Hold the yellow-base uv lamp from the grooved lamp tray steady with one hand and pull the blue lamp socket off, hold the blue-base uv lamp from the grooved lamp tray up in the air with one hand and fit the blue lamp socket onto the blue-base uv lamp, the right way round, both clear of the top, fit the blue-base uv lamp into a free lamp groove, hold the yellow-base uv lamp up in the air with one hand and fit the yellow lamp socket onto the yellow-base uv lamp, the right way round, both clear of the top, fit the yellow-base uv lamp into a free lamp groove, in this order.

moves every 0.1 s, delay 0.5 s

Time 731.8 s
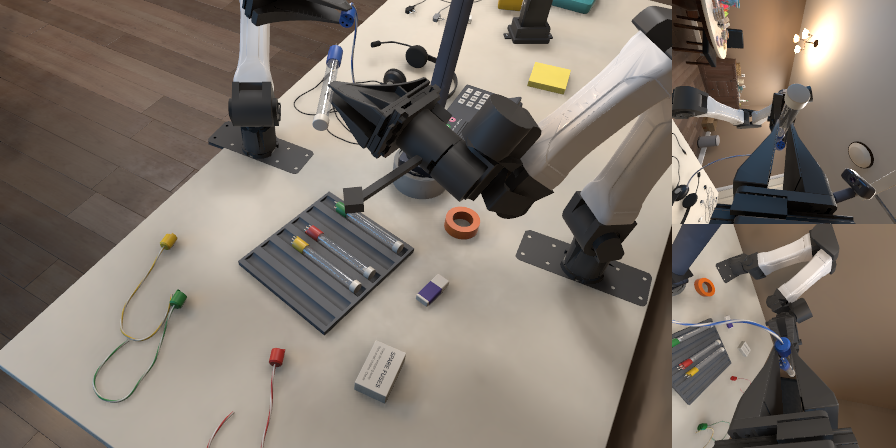C549 R505594426570528434527404488018 L501597398431465563534407486013

hold
hold
hold
hold
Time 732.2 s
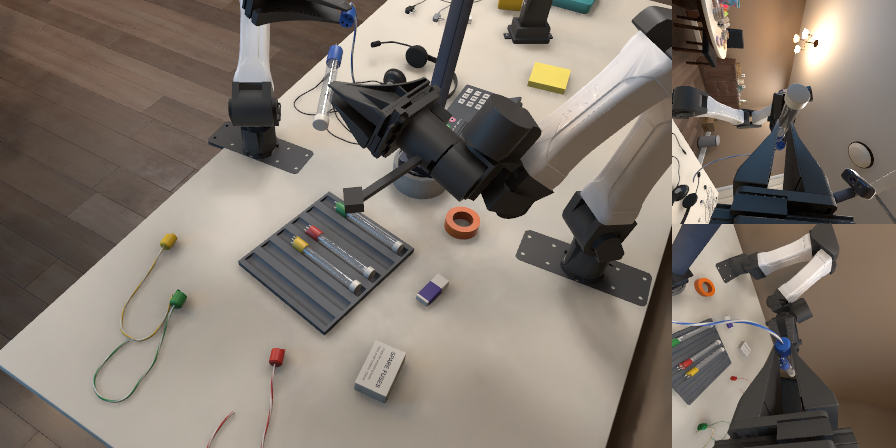C549 R505594426570528434527404488018 L501597398431465563534407486013

hold
hold
hold
hold
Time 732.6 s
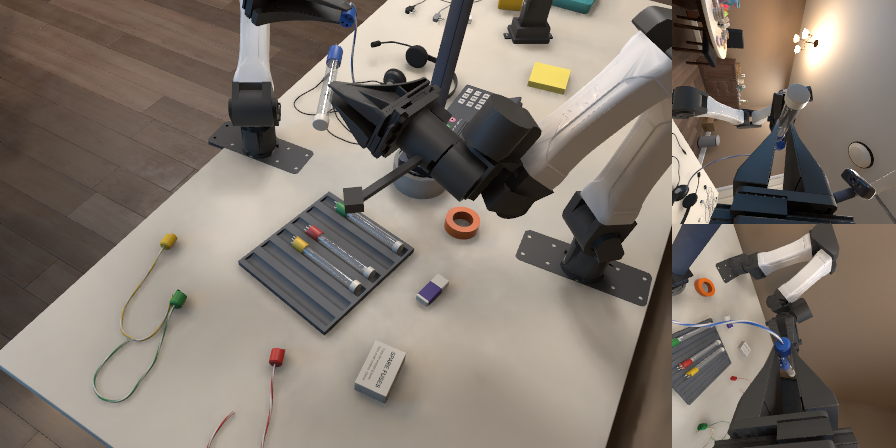C549 R505594426570528434527404488018 L501597398431465563534407486013

R499500498
R498502495499500501500
R495507490500499502500
R493510485500498503500
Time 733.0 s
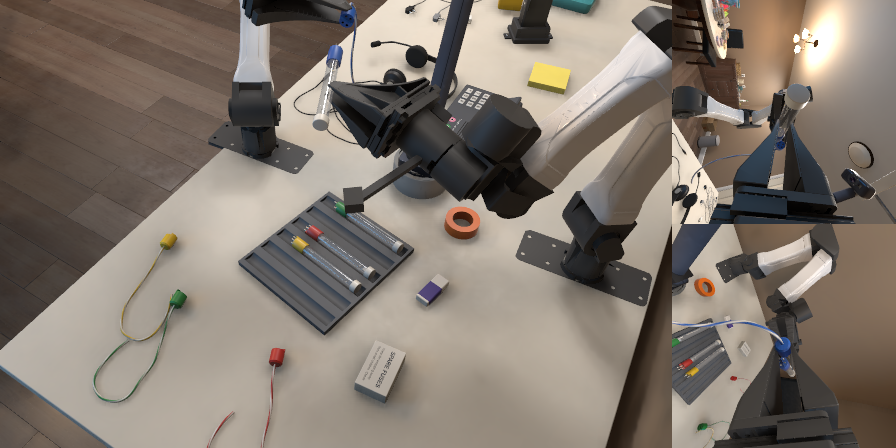C549 R505594426570528434527404488018 L501597398431465563534407486013

R492510483
R494509485501499502500
R496505488
R498502491
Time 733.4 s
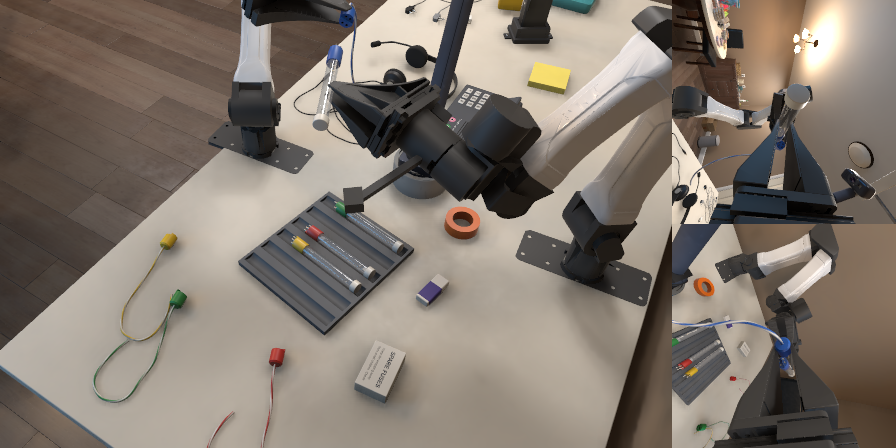C549 R504595425570528434527404488018 L501597398431465563534407486013

hold
hold
hold
hold
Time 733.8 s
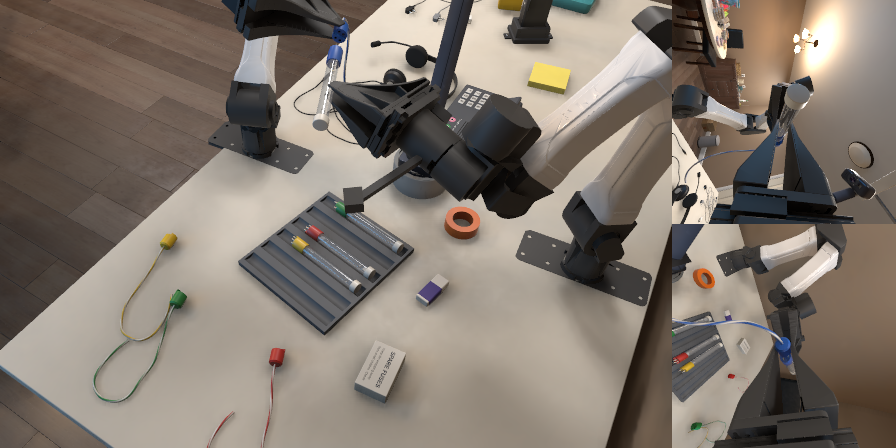C549 R502598420570530435530405489018 L501597398431465563534407486013

hold
hold
hold
hold
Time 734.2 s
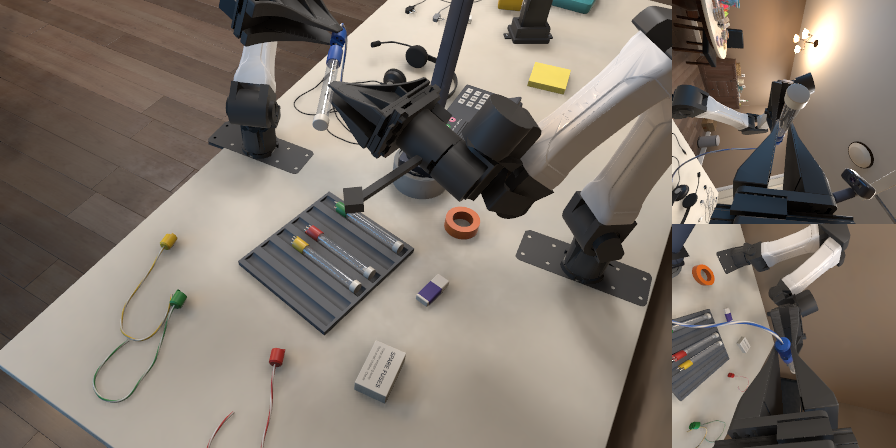C549 R502598418570531435531406488018 L501597398431465563534407486013

hold
hold
hold
hold
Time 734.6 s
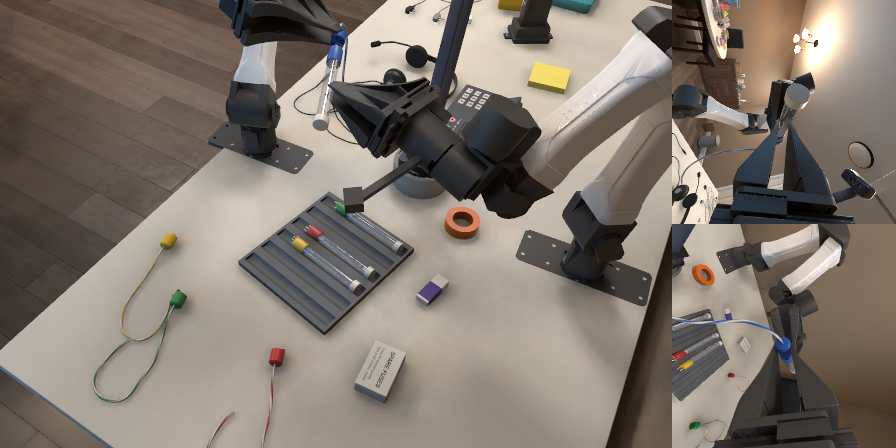C549 R502598418570531435531406488018 L501597398431465563534407486013

hold
hold
R500501497
R500502496
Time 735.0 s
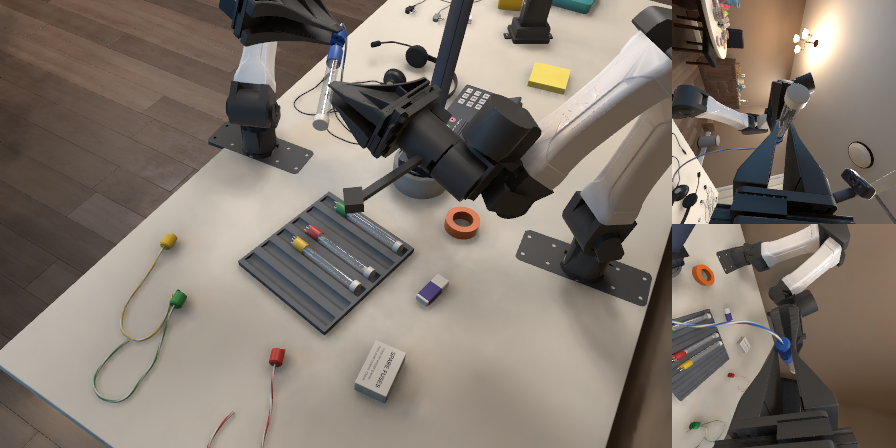C549 R502598418570531435531406488018 L501597398431465563534407486013

R499502494500501501500 L502499502
R499502493500501502500 L503499504499502501500
R497503490500503502500 L504498508498503502500
R495503488499505503500 L507497512497505502500
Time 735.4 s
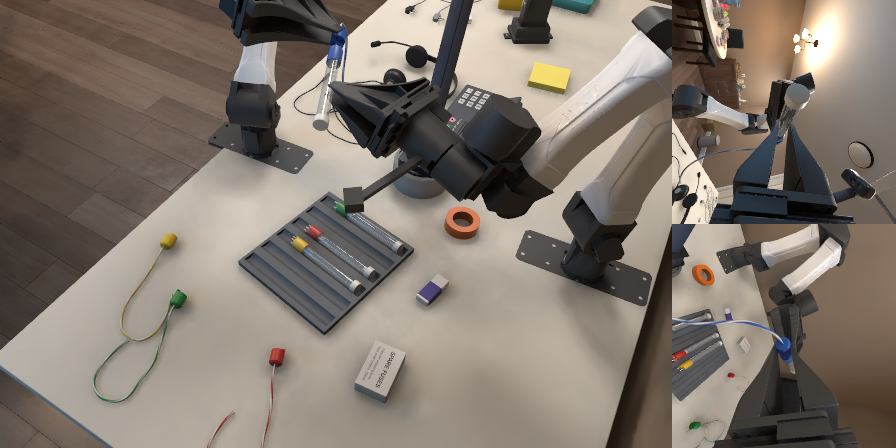C549 R501598418570531435531406488018 L501597398431465563534407486013

R493503486499506503500 L508497514497506503500
R492503485498506503500 L509496516497507503500
L509496516
R492503487 L509496516497507503500
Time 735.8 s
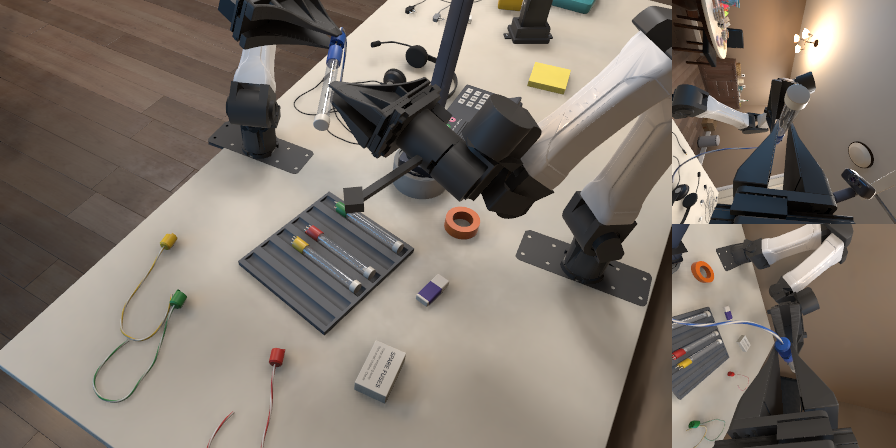C549 R501599417569531435532406488018 L501597398431465563534407486013

hold
hold
R486504478497511505500 L515494527494512505500
R480506468496515508500 L522494539491518506500
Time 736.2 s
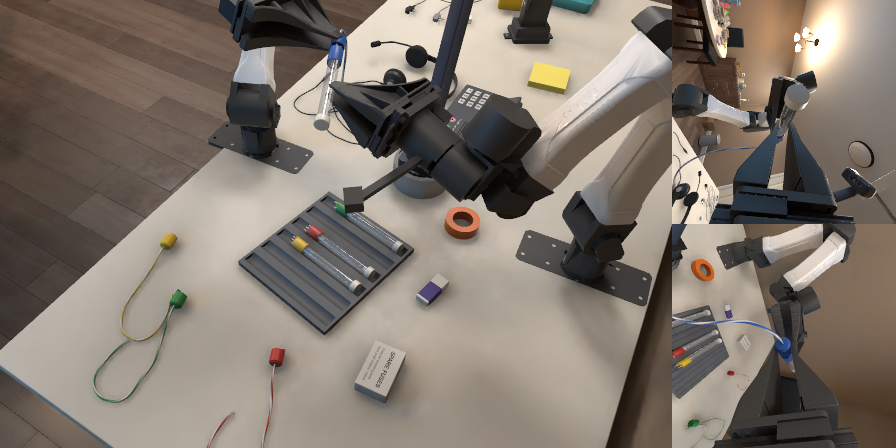C549 R501599416568532434532406488018 L501597399432466564534407486013

R471507455495521510500 L532494555487526508500
R461509442494527513500 L543494571483533511500
R453509432492533515500 L553495582479539513500
R446509424491537517500 L562495590476545514500
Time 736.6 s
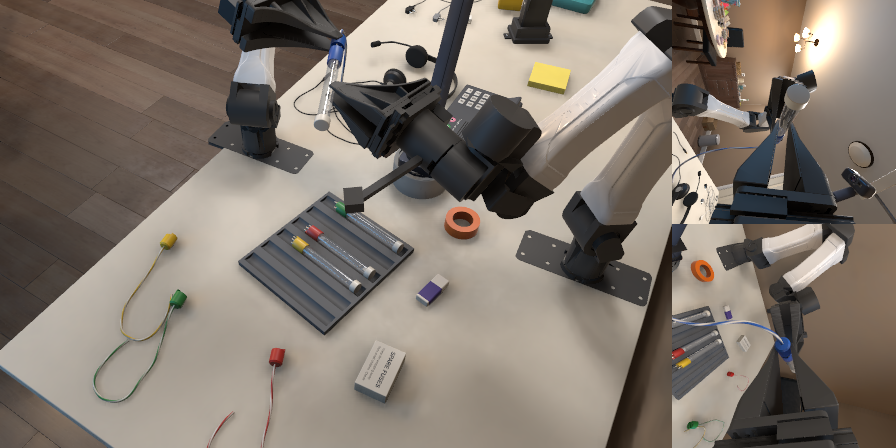C549 R501599416569532435532406488018 L501597399432466564534407486013

R441509421491540518500 L568496594475548515500
R436509418490542519500 L573497598473550516500
R432510415489544520500 L577497602472553518500
R430509416489545520500 L580496600471553519500
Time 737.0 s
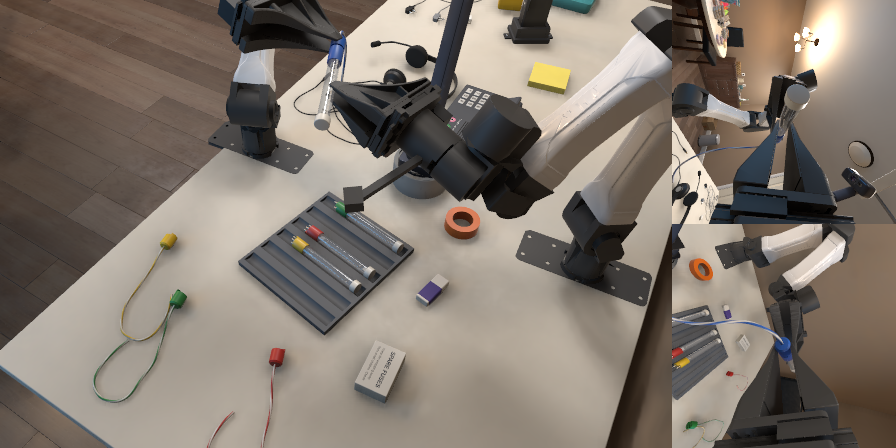C549 R501600414568532434532406488018 L502597400433466565534407486013

R435508423490542519500 L575495591473549518500
R442507430491538517500 L568493583476544517500
R455505443493530514500 L553492568481536514500
R470503459495521510500 L536491549487525510500
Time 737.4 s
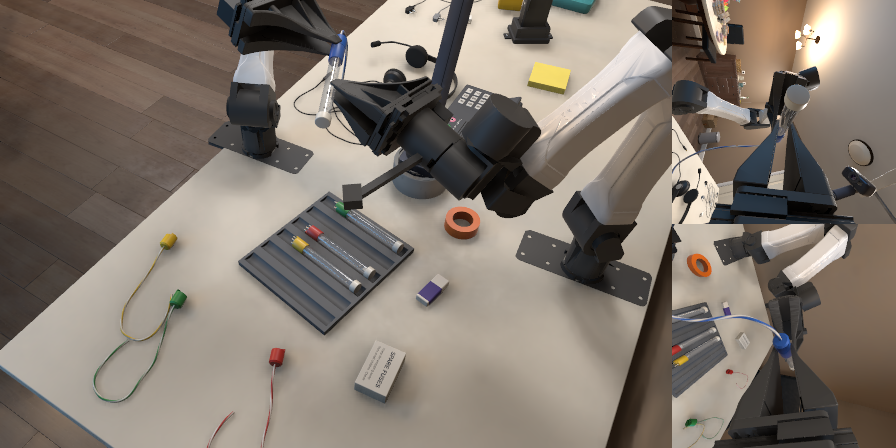C549 R500600413566533432533407487017 L502598402434467567533407487013

R484502477497512506500 L519491527492513507500
R497500494499503501500 L505494505497502504500
R505498509500496498500 L496496488501494501500
R510496519501492496500 L491498475504488499500
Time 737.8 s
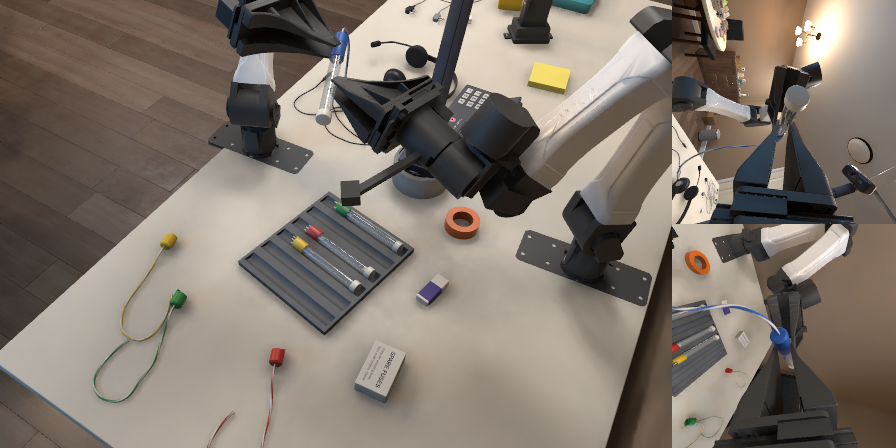C549 R500600412566533432533407487017 L502598403435467568533407486013

R511496521502491496500 L490499474504487499500
L490499476
R509498519 L490499476504488499500
hold
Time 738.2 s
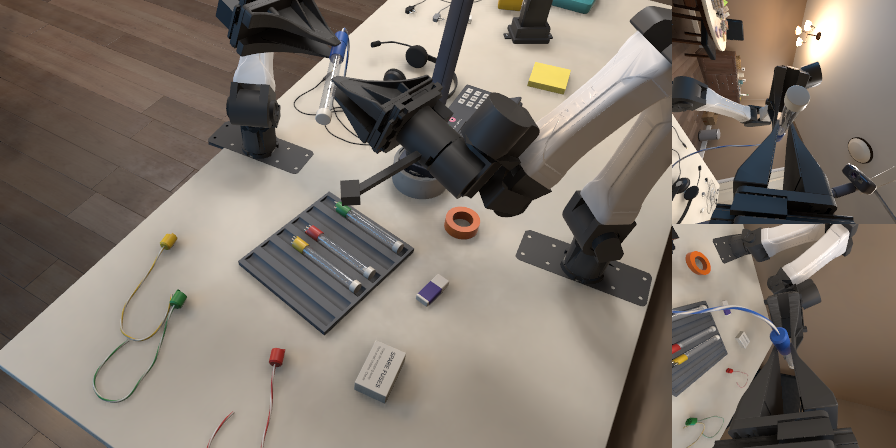C549 R501600413567532433532406487017 L502598402434465567533407485013

hold
hold
hold
R508499517503493496500 L491499479504489499500
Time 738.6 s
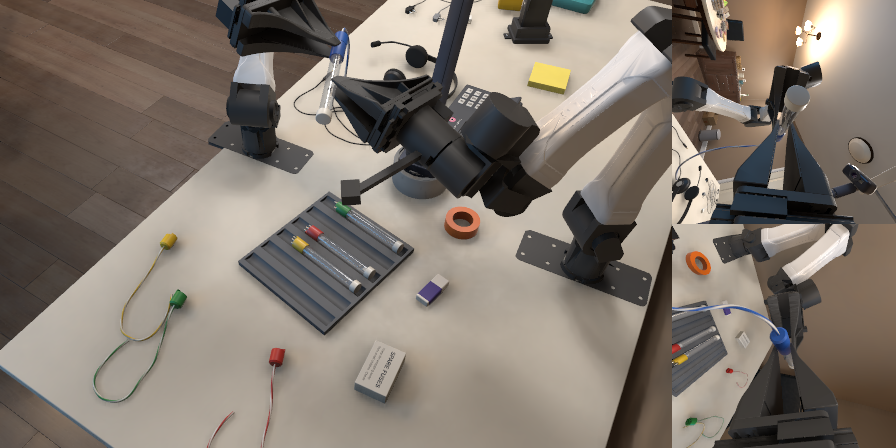C549 R501599414568531434532406489017 L502598401433465566534407485013

R507499514503494497500 L492499481504490499500
R505500511503495498500 L494498485503492500500
R504500509502496498500 L496498489502494500500
R503499508501497499500 L497497492502495500500
R503499507501497499514 L497497493501496500500
R503499507501498499500 L497497494
R503499507
hold
L500495496501498502500
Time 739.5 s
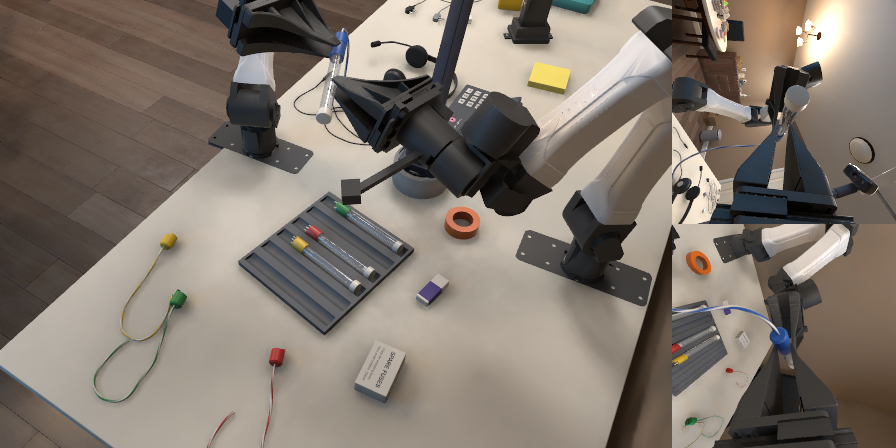C549 R501599413567532433533406488017 L502598401433466566534407486013

R499498507
R496497510
R491496512501499500500 L499497497501499501500
R485496511501500502500 L497499498501499499500
